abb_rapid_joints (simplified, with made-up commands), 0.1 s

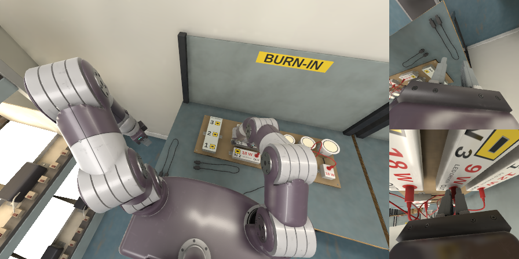R joints -13 55 53 50 -83 43 147, 534 -237 69, 35 -62 -70, 87 49 -1, 12. L joints 41 -7 44 118 29 24 -103, 286 328 264, 17 -12 -98, 58 82 0, 36. Torso joints 830. Base. Camera 9 19 892, 52 14 -84, 25 -97 0
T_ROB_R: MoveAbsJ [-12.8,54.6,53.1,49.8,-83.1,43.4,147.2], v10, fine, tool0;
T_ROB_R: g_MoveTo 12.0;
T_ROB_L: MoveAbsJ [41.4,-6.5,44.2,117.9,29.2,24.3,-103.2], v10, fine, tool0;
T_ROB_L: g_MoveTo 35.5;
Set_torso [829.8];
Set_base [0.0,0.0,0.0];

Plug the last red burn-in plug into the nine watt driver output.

T_ROB_R: MoveAbsJ [-12.6,54.4,52.9,50.0,-82.9,43.1,146.8], v20, fine, tool0;
T_ROB_R: g_MoveTo 0.1;
Set_base [-0.1,0.0,0.0];
